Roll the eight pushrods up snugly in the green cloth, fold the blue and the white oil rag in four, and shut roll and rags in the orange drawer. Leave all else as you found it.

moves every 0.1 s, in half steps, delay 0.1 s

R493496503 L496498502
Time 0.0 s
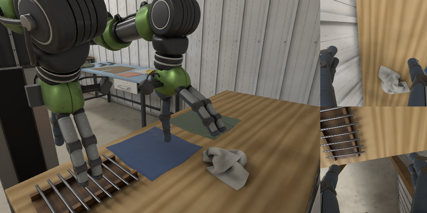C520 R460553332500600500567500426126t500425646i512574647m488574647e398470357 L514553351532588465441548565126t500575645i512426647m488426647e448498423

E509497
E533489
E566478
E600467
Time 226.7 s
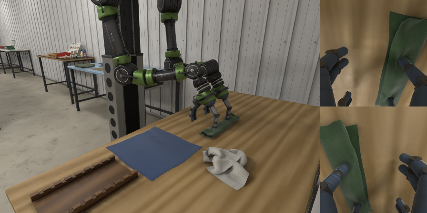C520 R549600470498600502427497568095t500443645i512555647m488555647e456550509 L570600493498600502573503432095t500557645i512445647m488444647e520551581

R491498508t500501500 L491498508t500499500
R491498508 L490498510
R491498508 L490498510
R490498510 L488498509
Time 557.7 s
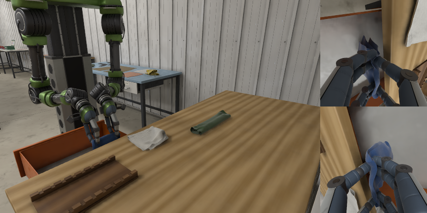C520 R431608441534585460445553564000t500488645i512505647m488504647e332580525 L449608457529585456548447429000t500508644i512498646m488496647e425581579

hold
hold
hold
R500498503
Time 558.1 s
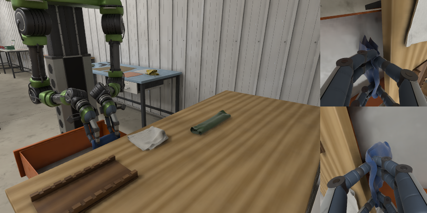C520 R431608441534585460445553564000t500488645i512505647m488504647e332580525 L449608457529585456548447429000t500508644i512498646m488496647e425581579

L502500504
R502498504
hold
L500498503
hold
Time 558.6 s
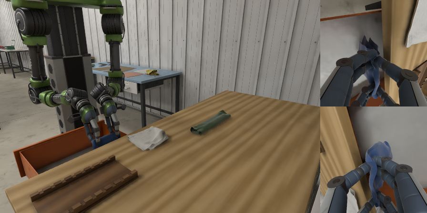C520 R431608441534585460445553564000t500488645i512505647m488504647e332580525 L449608457529585456548447429000t500508644i512498646m488496647e425581579

R499500502
hold
L500500503
R499504502 L499502504
R498508503501500498500 L499508504500500497500
R496516505 L496516505
R494520508501498498500 L494522508
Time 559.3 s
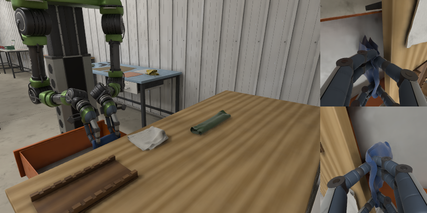C520 R431609442534585460445553564000t500488645i512505647m488504647e332580525 L449608457529585456547447429000t500508644i512498646m488496647e425581580

R491524508501498498500 L492526511501498498500
R489526512502498497500 L489526514504498498500
R486526515504498498500 L486526515504496498500
R484526518504498498500 L485524516504498498500
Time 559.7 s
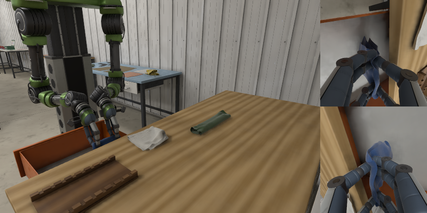C520 R430612443536585461444553564000t500488645i512505647m488504647e331579526 L448612458530585457547447429000t500508644i512498646m488496647e425581581

R484524521504498498500 L486524519504498498500
R484522521504498498500 L484524521504498498500
R484522521506498499500 L483524522504498498500
R483522520506498499500 L482522521504498498500
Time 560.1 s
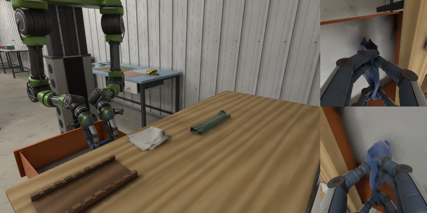C520 R428616445537585463444552565000t500488645i512505647m488504647e328578528 L446616460532585459547448429000t500508644i512498646m488496647e425582582

R483524520506498499500 L484522521506498499500
R483524520506498499500 L484522521506498499500
R483524520506498499500 L484524521507498500500
R483522520506498502500 L484524521507498500500
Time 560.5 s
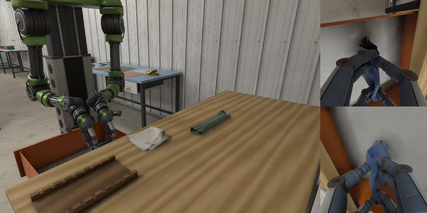C520 R425621449538587467444550566000t500488645i512505647m488504647e326577531 L443620464533586462548450428000t500508644i512498646m488496647e424582584

R484524521506498502500 L484524521507498500500
R484524521508498503500 L483524520507498500500
R484524521508498503500 L483522520509498502500
R483522520508498503500 L483522520509498502500
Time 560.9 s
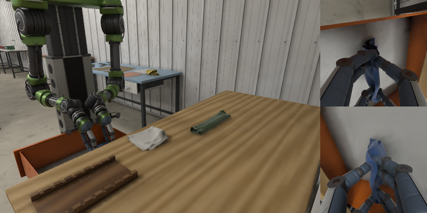C520 R423625452537588470442547567000t500488645i512505647m488504647e324576532 L441625467533588466549453426000t500508644i512498646m488496647e424582585

R483522520508498503500 L486522519508498503500
R484522518508500503500 L486524519508498503500
R486524519509500504500 L486524519509498504500
R486522519509500504500 L484522518509500504500
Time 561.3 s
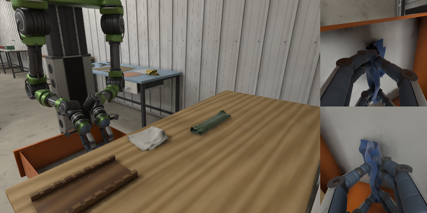C520 R420629455536590475441543568000t500488645i512505647m488504647e323576534 L438628470532590470550457425000t500509644i512498646m488496647e424582585

R487522518508498503500 L485520516508500503500
R486520515508498503500 L488518516506500502500
R488518513505500504500 L489518514506500502500
R489516512505500504500 L490518513505500504500
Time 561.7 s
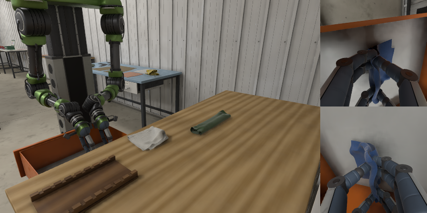C520 R418632457534592479440538570000t500488645i512505647m488504647e322575535 L436632473531592475551462423000t500509644i512498646m488496647e424582585

R490516513505500504500 L490518513506500505500
R492514511505500504500 L490516513
R492514511505500504500 L490514513505500504500
R493512510 L493512510
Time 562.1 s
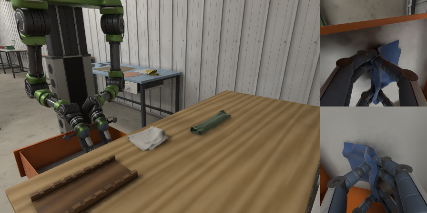C520 R417635459532593482439535571000t500488645i512505647m488504647e321575535 L434635475529593478552465422000t500509644i512498646m488496647e424582585

R494508508503500502500 L494508508503500502500
R495506506
L498502503
hold
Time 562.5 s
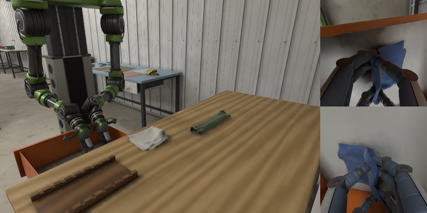C520 R416637460531594483438533572000t500488645i512505647m488504647e321575535 L433637476528594479552467421000t500509644i512498646m488496647e424582586

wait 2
R499498502t500529483i500476486 L499500504t500473483m500523486
R498498503500500503500t500520489i500485491m500485491 L498500506t500483490i500513492m500514492
R495498506t500502498i500505498m500505498 L497498508502500501500t500502498i500493498m500494498
R493498510t500488501i500518500m500519500 L494498508503500502500t500516501i500480500m500481500
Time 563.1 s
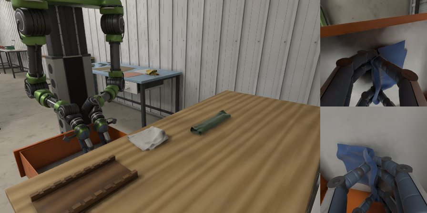C520 R415637461530594484438532572000t500488645i512505647m488504647e321575535 L433637476528594479552467421000t500509644i512498646m488496647e424582586

R492498511503500502500t500485501i500521500m500521499 L493498510t500519503i500477501m500479501
R492498511t500484502i500518501m500519501 L492498511503500502500t500518503i500480501m500481501
R492498511503500502500t500493501i500508500m500509500 L490500513504500501500t500507501i500491500m500491500
R490498513503500502500m500502500 L490500513504500501500i500497500m500498500
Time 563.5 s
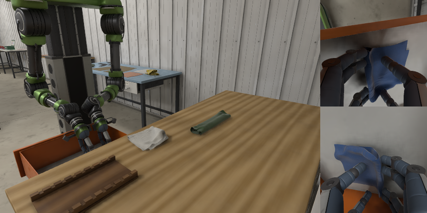C520 R414637462529594485438531572030t500475645i512523646m488523646e320575536 L432637477526595481553469421031t500525645i512477646m488477647e424582586

R492498511503500502500 L490500513503500502500
R493498510503500502500 L492498511503500502500t500499500
R495500506 Li500501500
R496500505
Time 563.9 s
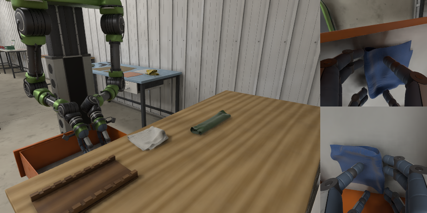C520 R413637464528595487437529573035t500473646i512525646m488525646e319574536 L430637479526595483553471420035t500527645i512474646m488475647e424582587

hold
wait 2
R502492501t500503499i500499500m500499500 L500494500t500498500i500501500m500502500
R502486501t500510497i500493499m500493499 L500486500t500491497i500506498m500507498
R503470500500500503500t500503499i500498500m500499500 L501472498500500503500t500498500i500501500m500502500
